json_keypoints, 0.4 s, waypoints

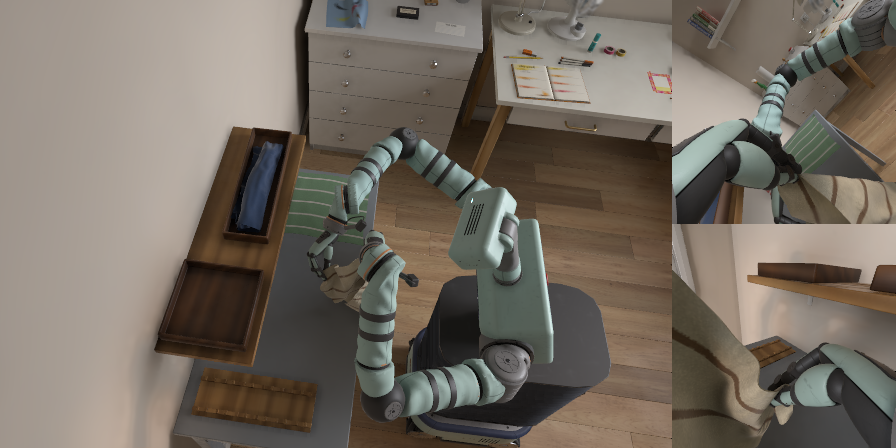R 574 29 978, -28 61 -75, 89 46 5, 0, tips 12 37 105, 19 44 106, 2 40 106. L 473 43 1126, 13 -12 -98, -6 99 -13, 0, tips 12 -37 105, 19 -39 104, 3 -40 106. Base. Camera 522 623 2111, 3 -55 -83, -99 -11 4
{"right": {"points": [606.7, -43.7, 1067.7, 564.8, 24.4, 977.7, 582.5, 33.6, 978.7], "thumb": [11.8, 37.3, 105.2], "index": [19.2, 43.8, 105.7], "middle": [1.7, 39.8, 105.9]}, "left": {"points": [457.4, 57.4, 1244.2, 472.3, 52.6, 1124.8, 473.5, 32.9, 1127.4], "thumb": [11.6, -37.2, 104.6], "index": [19.3, -38.7, 104.4], "middle": [2.5, -39.8, 106.3]}, "base": [0.0, 0.0, 0.000]}

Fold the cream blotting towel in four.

{"right": {"points": [622.8, -35.2, 1097.1, 578.4, 9.5, 994.5, 594.3, 21.6, 994.9], "thumb": [14.7, 58.3, 96.9], "index": [16.5, 31.8, 100.6], "middle": [3.7, 33.3, 102.3]}, "left": {"points": [448.5, 43.5, 1236.6, 464.2, 40.4, 1117.2, 465.0, 20.5, 1119.5], "thumb": [15.0, -54.5, 96.8], "index": [15.9, -28.4, 99.3], "middle": [3.8, -32.9, 101.5]}, "base": [0.1, -0.1, 0.000]}
